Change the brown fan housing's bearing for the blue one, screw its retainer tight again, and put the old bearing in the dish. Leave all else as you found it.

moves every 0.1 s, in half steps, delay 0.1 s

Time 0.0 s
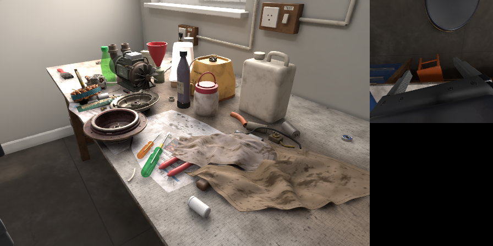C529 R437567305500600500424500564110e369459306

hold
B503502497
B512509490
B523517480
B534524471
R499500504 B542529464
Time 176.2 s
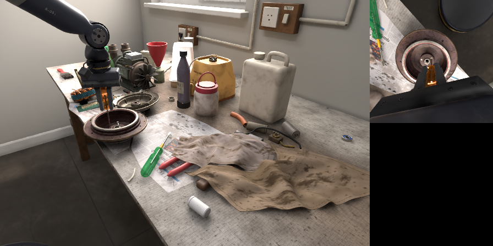C529 R437588431500600500403499475019e388473392

R500504500503380499500
R500504500500380500500
R499504502500380500500
R497504501501380498500
R497504501503378499500
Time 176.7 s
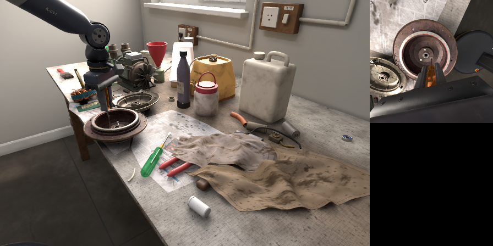C529 R437588431500600500491500400019e388473392

R498504499502386501500
R498504499502430501500
R498504499500474500500
hold
hold
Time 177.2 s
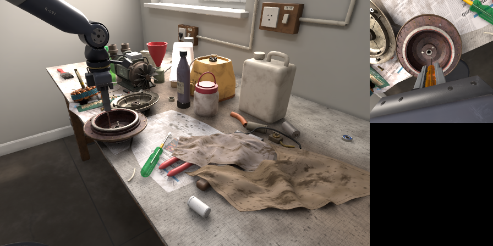C529 R437588431500600500544500410019e388473392

hold
R498498499
R498494499502506501500
R501494498502548501500
R502496496500594500500
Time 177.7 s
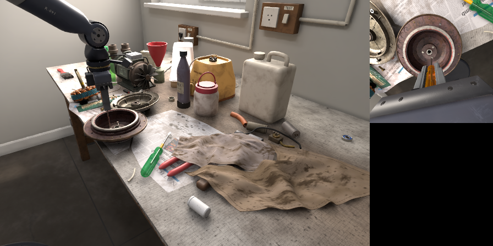C529 R437587431500600501529501404019e388472391

R499498497500614500500
R498498499500616500500
R499498497500616500500
R499498497499618502500
R499498497500620500500
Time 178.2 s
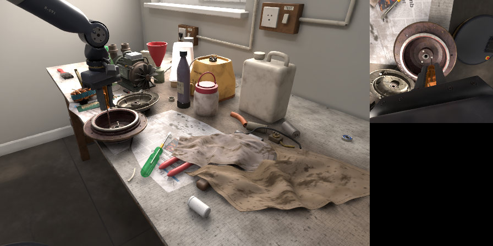C529 R437587431500600500428500431019e388472391

R499498497500618500500
R496498498500618500500
R498498499500618500500
R499500497500618500500
R499500497502618501500
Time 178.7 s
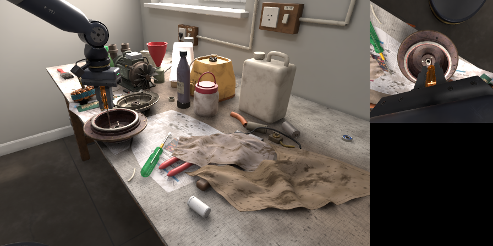C529 R437587431500600500406500535019e388472391

R498498499502618501500
R498498499500618500500
R498498499500618500500
R498498499500618500500
R498498499500620500500
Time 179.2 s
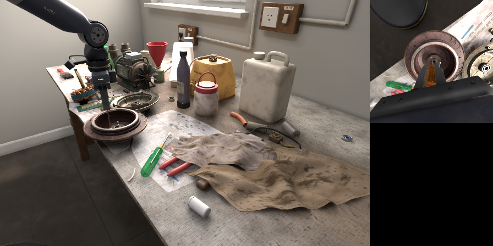C529 R437587431500600500490500600019e387472391

R498498499500618500500
R500498500502618501500
R500498500502618501500
R501500498500618500500
R501500498500618500500
